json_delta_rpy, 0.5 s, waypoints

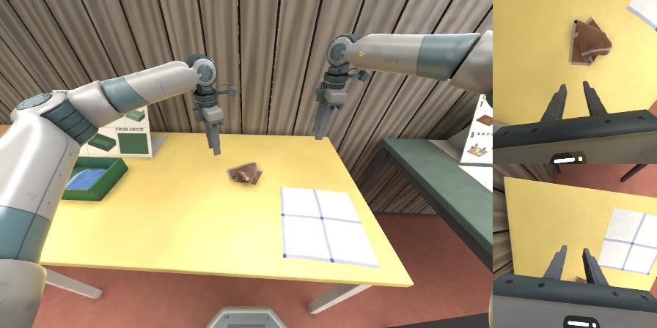R 682 -271 181, 0 0 -100, -100 8 0, 38. L 638 118 142, -1 -1 -100, -86 -51 1, 40. Base. Head 0 41. Camera 140 -1 506, 75 0 -66, 0 -100 0

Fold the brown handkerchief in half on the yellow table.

{"right": {"position": {"x": 0.0, "y": -0.1, "z": 0.0}}, "left": {"position": {"x": 5.9, "y": -38.7, "z": -93.1}, "rotation": {"roll": 0.6, "pitch": -0.5, "yaw": -12.5}}, "base": {"forward": 0.0, "left": 0.1, "turn_left": 0.0}, "head": {"pan": -0.2, "tilt": 0.0}}
